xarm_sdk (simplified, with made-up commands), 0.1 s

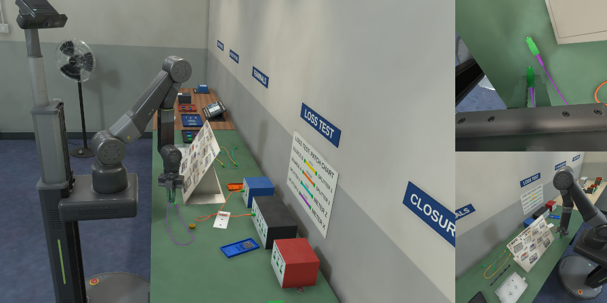R 320 25 52, -1 0 -100, 95 -32 0, 10. Base. Camera 222 -1448 923, 21 90 -39, 98 -21 6
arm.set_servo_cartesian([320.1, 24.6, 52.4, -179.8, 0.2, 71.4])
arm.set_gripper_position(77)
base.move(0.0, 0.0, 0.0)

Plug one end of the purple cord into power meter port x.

arm.set_servo_cartesian([314.5, -6.3, 99.1, -179.7, 0.3, 65.9])
arm.set_gripper_position(0)
base.move(0.2, 0.0, 0.0)
